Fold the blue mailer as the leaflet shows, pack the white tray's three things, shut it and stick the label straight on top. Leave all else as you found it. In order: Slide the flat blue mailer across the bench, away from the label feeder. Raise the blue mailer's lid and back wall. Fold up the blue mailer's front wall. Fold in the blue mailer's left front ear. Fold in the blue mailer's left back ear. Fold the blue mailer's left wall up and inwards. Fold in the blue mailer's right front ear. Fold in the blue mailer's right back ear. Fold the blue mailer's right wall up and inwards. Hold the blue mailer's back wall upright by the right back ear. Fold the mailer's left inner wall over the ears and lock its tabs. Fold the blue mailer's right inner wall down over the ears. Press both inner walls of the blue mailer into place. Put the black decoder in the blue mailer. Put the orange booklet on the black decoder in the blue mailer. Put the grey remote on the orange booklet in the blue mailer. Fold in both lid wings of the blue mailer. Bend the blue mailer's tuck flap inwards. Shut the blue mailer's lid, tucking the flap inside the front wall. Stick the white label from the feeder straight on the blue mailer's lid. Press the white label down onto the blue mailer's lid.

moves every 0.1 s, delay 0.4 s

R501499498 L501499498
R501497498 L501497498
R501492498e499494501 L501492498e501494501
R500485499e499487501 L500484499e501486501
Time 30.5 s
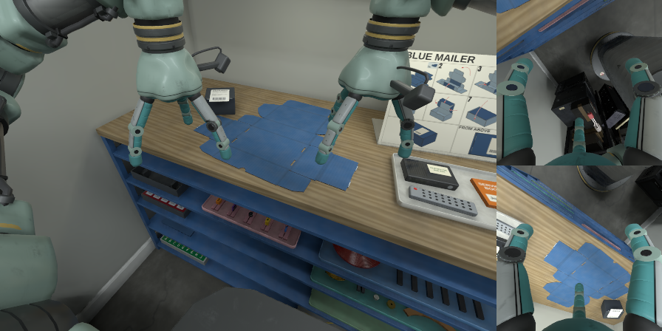C541 R544556332500600500408500540142t500418647i571541647m429541647e589515281 L470556331500600500592500461142t500582647i571459647m429459647e405523324 E523540

R500476499e499478502 L500476499e501478501
R500469498e498472501 L500469498e501471500
R500464498e497468500 L500464498e502468500
R501464498e497468500 L501464498e502467500
R501466498e497469501 L501466498e502468500
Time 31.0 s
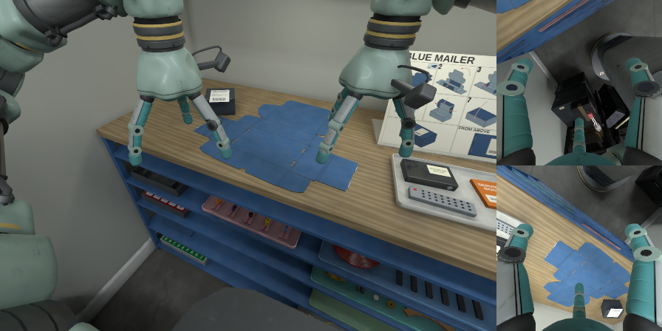C541 R544555332500600500408500540142t500418647i571541647m429541647e589515281 L470556331500600500592500461142t500582647i571459647m429459647e405523324 E523540

R501468498e498471501 L501468499e502470501
R500470498e498472501 L501469499e501471501
R500472499e499473502 L501471499e501473501
R500471498e499472502 L501470498e501472501
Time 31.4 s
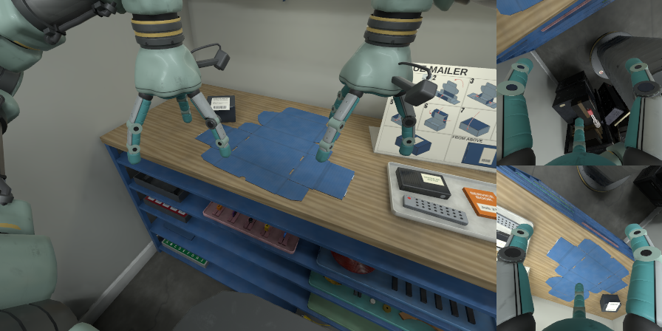C541 R544554332500600500408500540142t500418647i571541647m429541647e589513280 L470554331500600500592500461142t500582647i571459647m429459647e405521324 E523540

R500470498e499472502 L501470498e501471501
R501469498e499471501 L500469498e501470501
R501469498e499471501 L500469498e501471501
R501470498e499472501 L500470498e501472501
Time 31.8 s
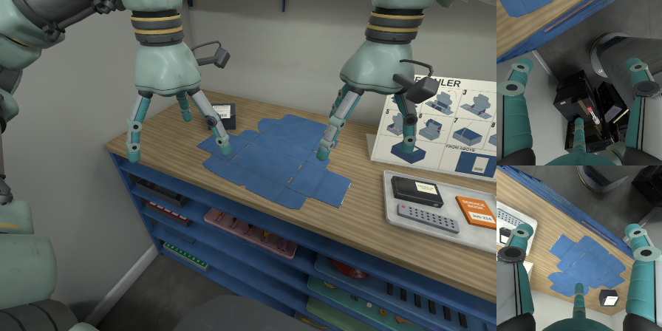C541 R544554332500600500408500540142t500418647i571541647m429541647e588513280 L470554331500600500592500461142t500582647i571459647m429459647e405520324 E523540

R501474498e500475502 L501474498e501475502
R500481498e501481503 L501481499e500480503
hold
hold
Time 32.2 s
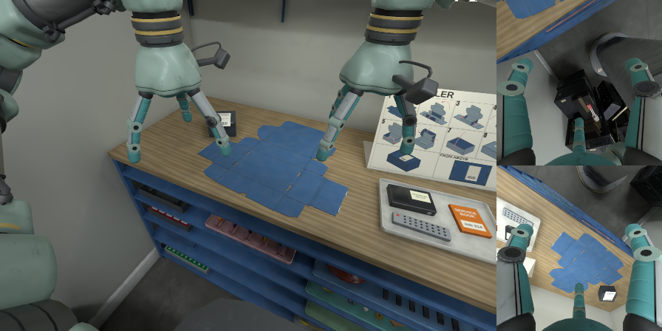C541 R544554332500600500408500540142t500418647i571541647m429541647e588513280 L470554331500600500592500461142t500582647i571459647m429459647e405521324 E523540

R501498499
hold
hold
hold
